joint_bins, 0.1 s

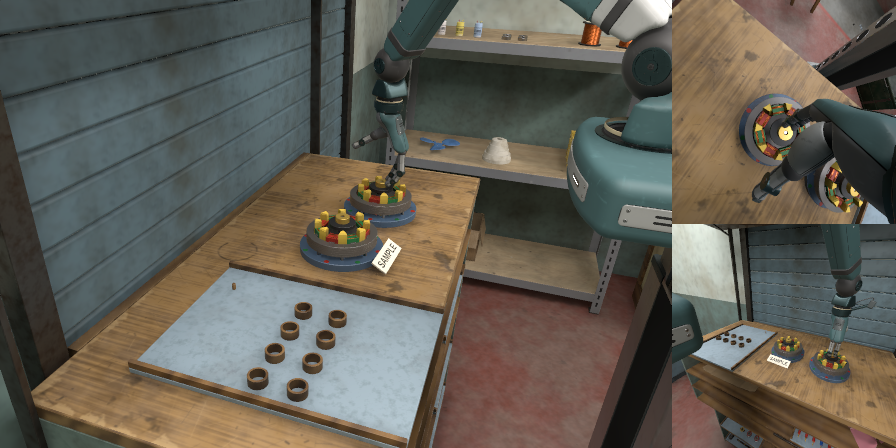R joints 35 54 89 37 156, 531 -326 122, 59 -11 -80, -79 15 -60, 96, tips 15 -13 123, 22 98 126, 3 106 125. Torso joints 784. Base. Camera 270 846 571, 25 -85 -46, -95 -30 3

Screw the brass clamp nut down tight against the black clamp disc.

128 128 128 128 128 224 128 128 128 128 128 128 128 128 128 128 128 128 128
